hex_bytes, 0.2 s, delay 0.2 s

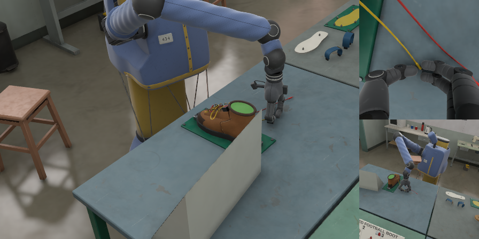R 263 1109 1473, 1 100 -1, 39 0 92, 6, tips 0 -15 158, 15 13 159, -15 13 160. Base. Camera 1911, -5 59 80, 100 9 0

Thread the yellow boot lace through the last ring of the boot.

800800800800800800FF08008017F48007F17F98007F17FA800800800
